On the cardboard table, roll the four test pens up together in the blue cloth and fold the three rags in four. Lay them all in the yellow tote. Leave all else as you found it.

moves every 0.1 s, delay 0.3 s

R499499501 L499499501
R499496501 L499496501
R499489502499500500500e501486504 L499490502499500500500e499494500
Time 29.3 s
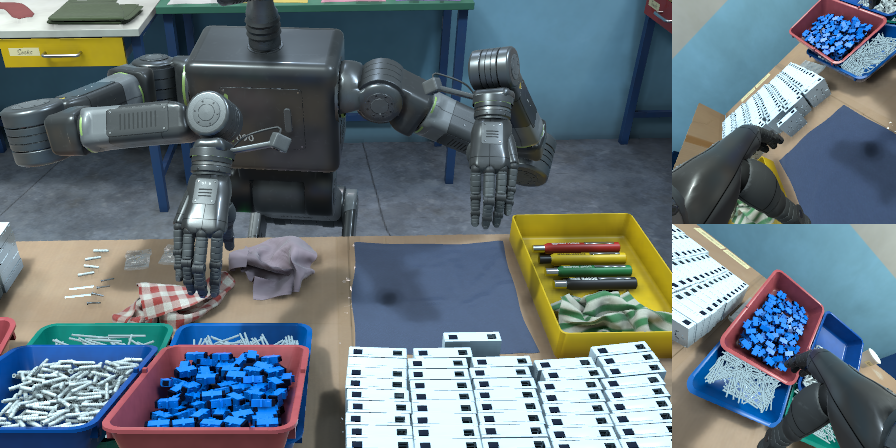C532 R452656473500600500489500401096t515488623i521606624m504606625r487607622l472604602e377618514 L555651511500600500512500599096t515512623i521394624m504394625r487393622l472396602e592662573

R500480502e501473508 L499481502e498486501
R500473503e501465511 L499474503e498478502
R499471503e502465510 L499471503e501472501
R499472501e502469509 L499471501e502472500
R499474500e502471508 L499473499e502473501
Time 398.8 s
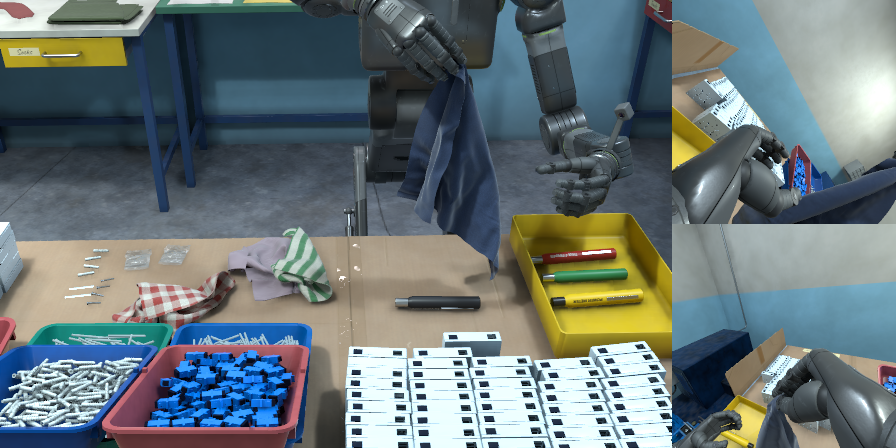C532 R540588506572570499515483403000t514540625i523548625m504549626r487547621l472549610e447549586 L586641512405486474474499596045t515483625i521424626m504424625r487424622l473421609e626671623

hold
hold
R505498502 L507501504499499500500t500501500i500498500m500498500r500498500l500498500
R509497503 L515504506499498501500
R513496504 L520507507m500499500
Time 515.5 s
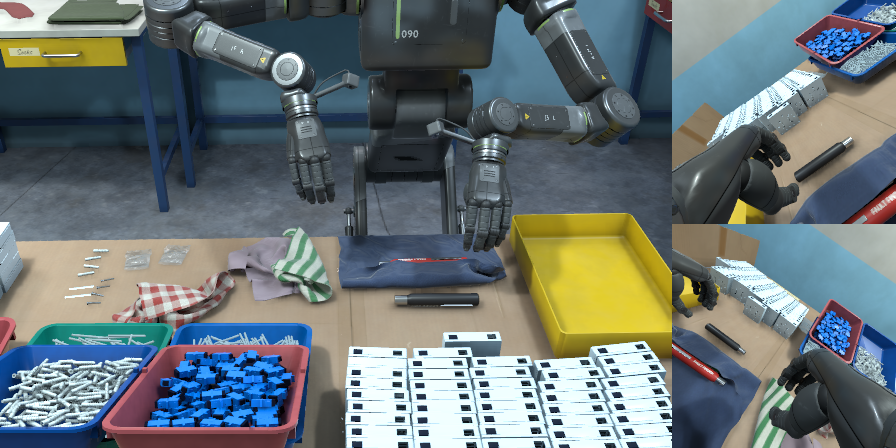C532 R491661538515599493511491401030t515524624i521569625m504569625r487570622l473572609e415600607 L556674517488597481509521597032t515477624i521430625m504430625r487429622l472427609e634647585

L497503497502499501500
L490510489505499501500
L483515483508498501500
L481516480509498501500
L481516480509498501500
L482517481508498501500e472494486
L484516485506498501500
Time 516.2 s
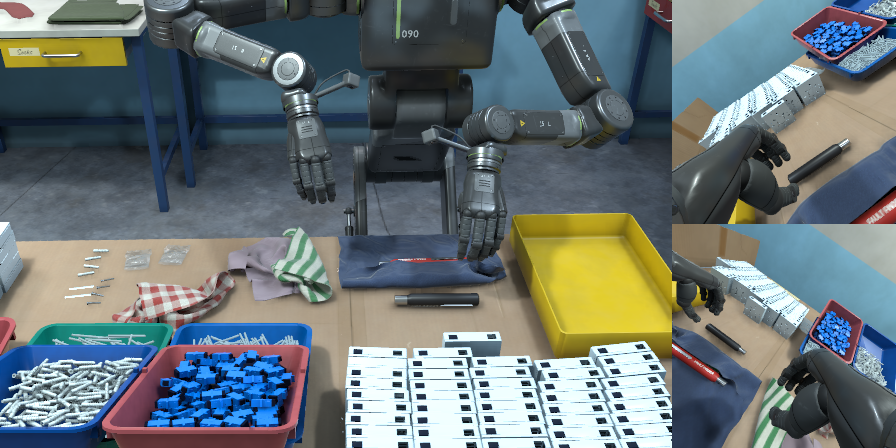C532 R491661538515599493511491401030t515524624i521569625m504569625r487570622l473572609e415600607 L551679512487598489507512599032t515477624i521430625m504430625r487429622l472427609e625647581

L489516490504498501500
L493516494503499501500
L497515498
L499513500
L500511501499500500500
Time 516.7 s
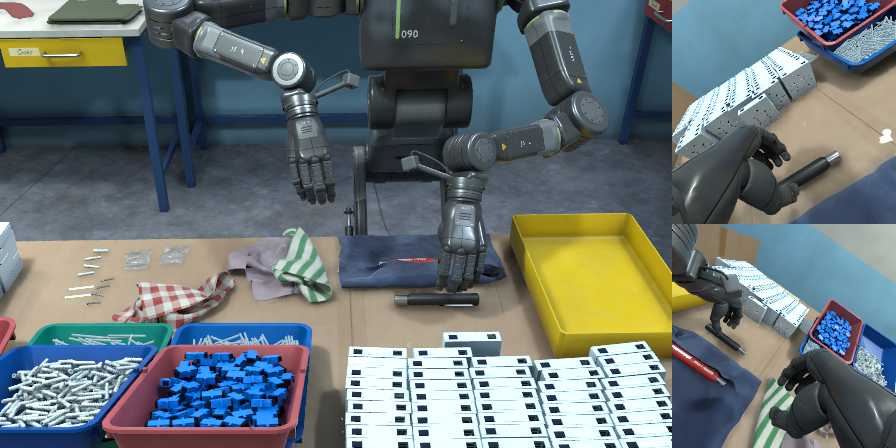C532 R491661538515599493511491401030t515524624i521569625m504569625r487570622l473572609e415600607 L542689504486599501504500600032t515477624i521430625m504430625r487429622l472427609e613645577

L501509500
L501509501
L500507501
hold
hold
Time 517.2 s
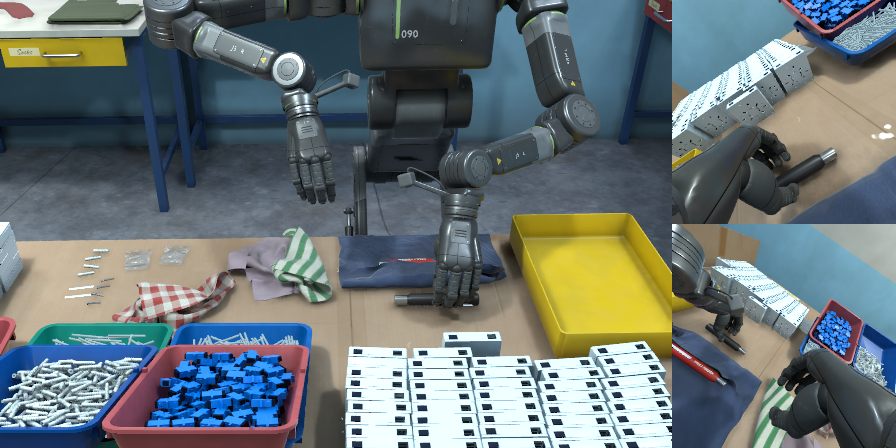C532 R491661538515599493512491401030t515524624i521569625m504569625r487570622l473572609e415600607 L542695504486599501504500600032t515477624i521430625m504430625r487429622l472427609e611647578

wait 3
L502498501
hold
hold
L501499501
hold
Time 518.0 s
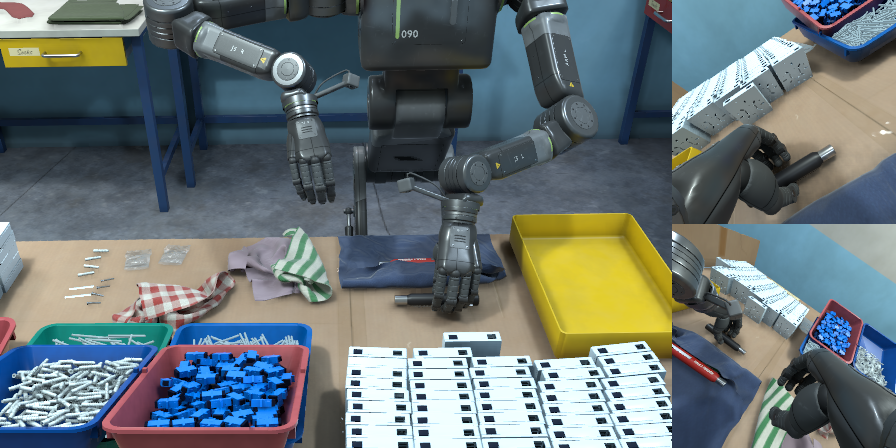C532 R491661538515599493511491401030t515524624i521569625m504569625r487570622l473572609e415600607 L542696504486599500504500600032t515477624i521430625m504430625r487429622l472427609e611648578

hold
Lt500495500i500504500m500505500r500505500l500505500
hold
Lt500495500i500504500m500505500r500505500l500505500
Lt500496500i500504500m500505500r500505500l500505500
Lt500501500i500504500m500505500r500505500l500506500
Lt500502500i500504500m499500500r500505500l500506500
Li500504500m500499500r500505500l500506500
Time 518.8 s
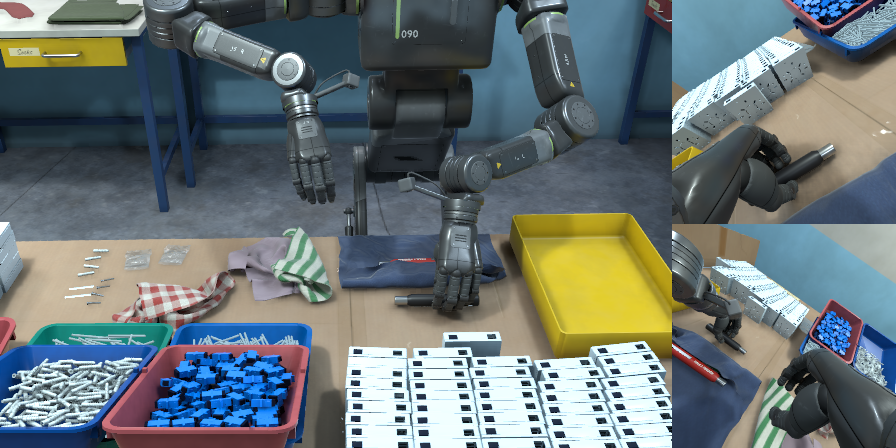C532 R491661538515599493511491401030t515524624i521569625m504569625r487570622l473572609e415600607 L542696504486599500504500600023t515472624i521434625m504435625r487435622l472432609e611648579

Li500504500r500505500l500506500
L501499501t500494499i499500500m500502500r500501500l500501500
Lt500488497i499502499m500504499r500501500
Lt501483496i499505498m500505499r500502499
Li500507497
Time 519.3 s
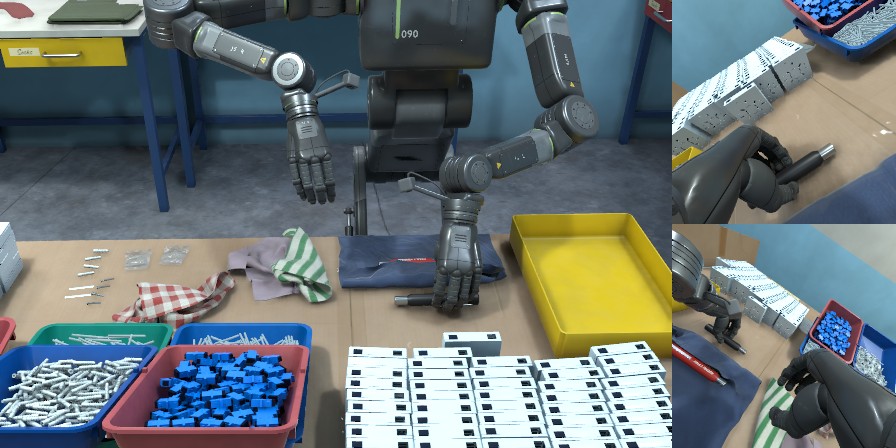C532 R491661538515599493511491401030t515524624i521569625m504569625r487570622l473572609e415600607 L542696504486599500504500600022t515474625i521439625m504436625r487441622l472442610e611648578

Li500508497m500505498r501504498l500501500
hold
Lt500486496i500508498
Lm501504499r500502499
hold
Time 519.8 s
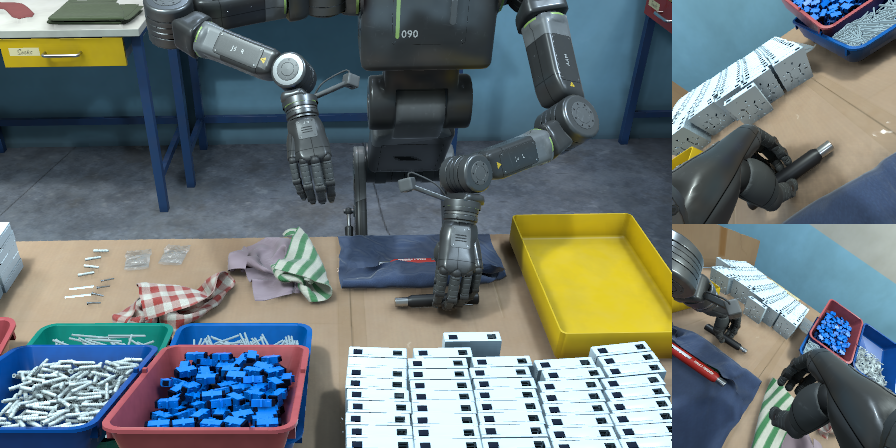C532 R491661538515599493511491401030t515524624i521569625m504569625r487570622l473572609e415600607 L542696504486599500504500600018t516471624i521438625m504439625r487441622l472440610e611648579

hold
L501491502498500500500
L501483503497500500500
L500478505496500500500
L500478508496500500500
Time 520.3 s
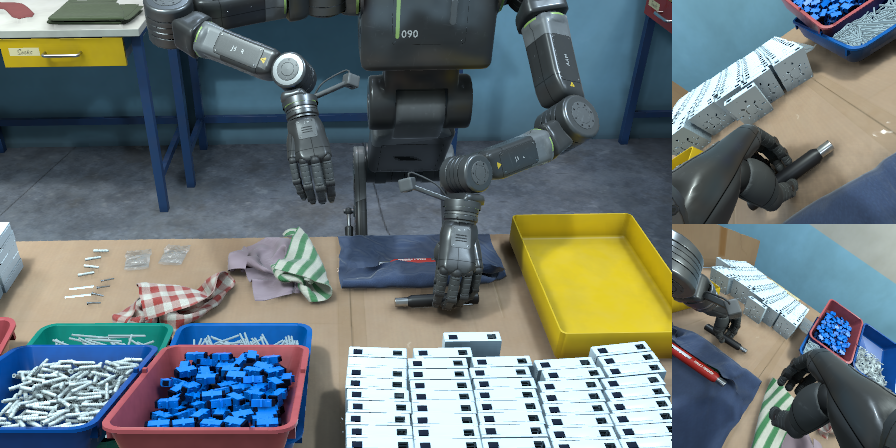C532 R491661538515599493511491401030t515524624i521569625m504569625r487570622l473572609e415600607 L542696504486599500504501600018t516471624i521438625m504439625r487441622l472441610e612648579

L499481515493501500500e512501504
L499484521490501500500t499486496e515505508
L498486526489501500500
L498488529489501501500
L497492531488501501500
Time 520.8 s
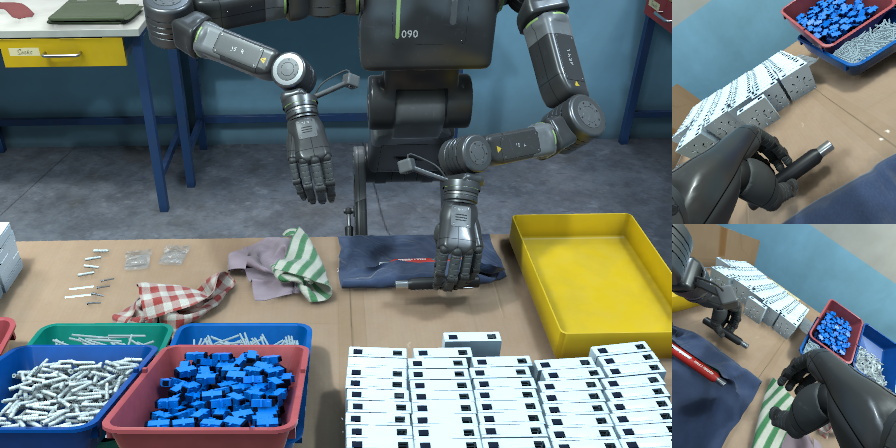C532 R491661538515599493511491401030t515524624i521569625m504569625r487570622l473572609e415599607 L541687508486599491505510599018t516471624i521438625m504438626r487441621l472441610e617648580

L497497534488501501500
L497500536488501500500
L498501536487501500500e509515522
L498504535487501501500e508514523
L498506532488501501500e506513522
